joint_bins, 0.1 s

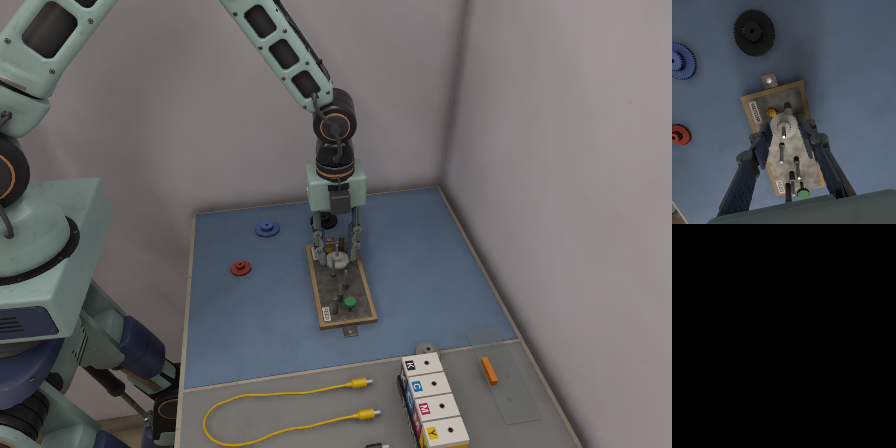R joints -29 44 -17 108 24 31 83, 484 125 862, 0 0 -100, 100 5 0, 42. Torso joints 412. Camera 411 -572 1515, 8 76 -64, 99 -12 -2

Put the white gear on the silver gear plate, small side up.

127 125 127 128 127 131 129 78 128
